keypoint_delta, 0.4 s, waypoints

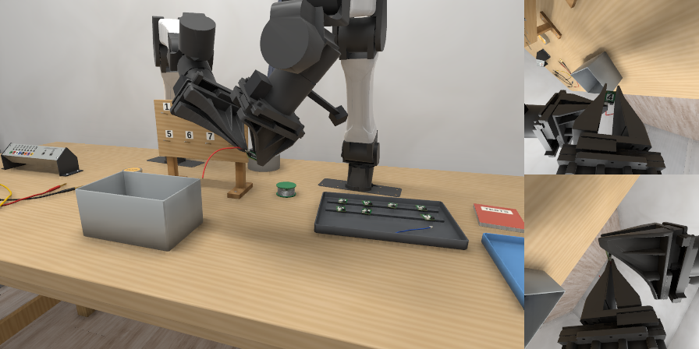R -33 106 505, 32 53 -78, 62 -74 -25, 2. L -1 126 514, -59 78 23, 29 46 -84, 17. Camera 1117, 0 29 96, 100 1 0

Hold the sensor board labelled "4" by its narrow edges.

R498498500503497500497504502 L498500500495492509501501492
